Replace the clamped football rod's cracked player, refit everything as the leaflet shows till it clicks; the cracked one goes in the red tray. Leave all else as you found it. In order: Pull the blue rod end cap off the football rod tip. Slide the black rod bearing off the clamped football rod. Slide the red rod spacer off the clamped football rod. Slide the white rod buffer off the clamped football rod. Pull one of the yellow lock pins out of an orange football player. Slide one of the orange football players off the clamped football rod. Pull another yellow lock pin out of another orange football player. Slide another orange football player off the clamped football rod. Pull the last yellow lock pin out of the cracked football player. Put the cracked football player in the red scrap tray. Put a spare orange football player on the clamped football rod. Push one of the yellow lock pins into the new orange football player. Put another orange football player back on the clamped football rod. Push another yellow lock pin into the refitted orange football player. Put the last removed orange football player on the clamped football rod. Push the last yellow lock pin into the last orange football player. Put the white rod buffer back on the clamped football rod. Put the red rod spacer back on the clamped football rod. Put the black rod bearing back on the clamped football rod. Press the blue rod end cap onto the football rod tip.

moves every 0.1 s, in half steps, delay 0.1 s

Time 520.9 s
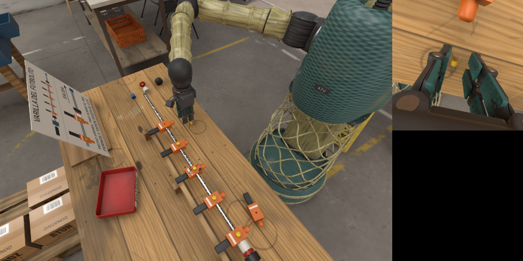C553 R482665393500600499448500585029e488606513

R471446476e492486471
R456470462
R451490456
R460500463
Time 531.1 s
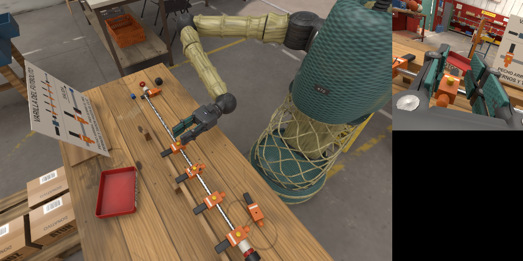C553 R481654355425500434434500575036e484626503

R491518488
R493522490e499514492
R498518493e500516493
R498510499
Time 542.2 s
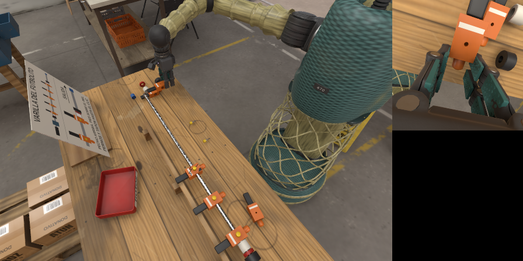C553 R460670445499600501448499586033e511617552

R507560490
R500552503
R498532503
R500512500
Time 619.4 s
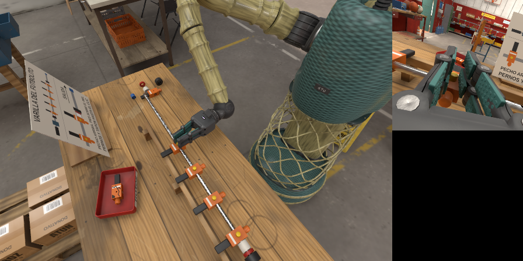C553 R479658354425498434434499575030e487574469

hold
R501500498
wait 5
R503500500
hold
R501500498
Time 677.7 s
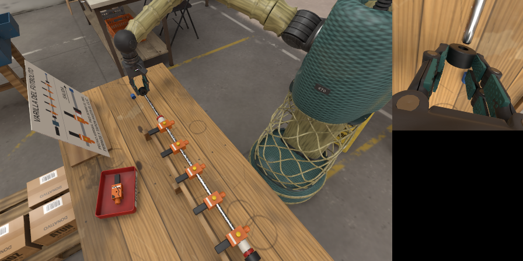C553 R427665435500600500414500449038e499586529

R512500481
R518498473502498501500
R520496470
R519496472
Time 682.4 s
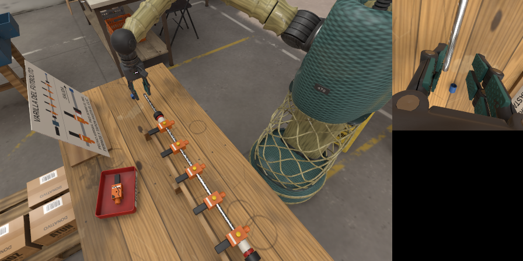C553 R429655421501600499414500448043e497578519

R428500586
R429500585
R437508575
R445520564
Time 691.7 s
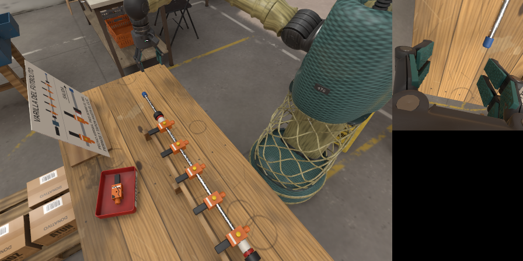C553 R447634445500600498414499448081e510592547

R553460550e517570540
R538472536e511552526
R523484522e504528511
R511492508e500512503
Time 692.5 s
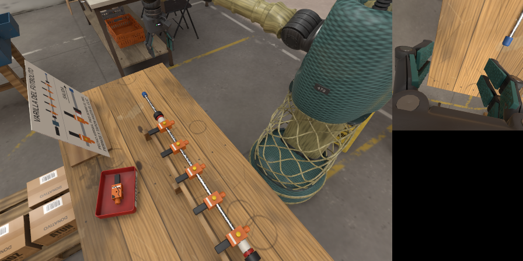C553 R456627453501600499414500448081e513604554

R500500500
hold
hold
hold
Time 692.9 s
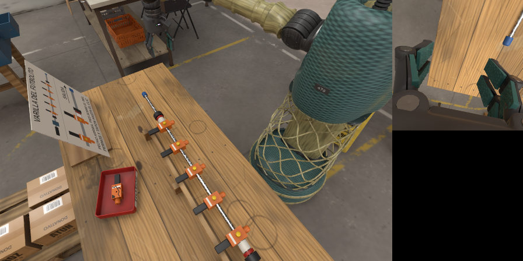C553 R456627454501600499414500448081e513604554

hold
hold
hold
hold
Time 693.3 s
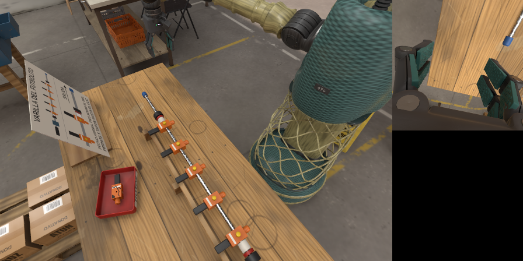C553 R456627454501600499414500448081e513604554

hold
hold
hold
hold
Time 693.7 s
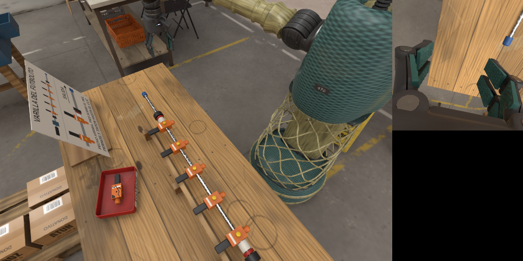C553 R456627454501600499414500448081e513604554

done
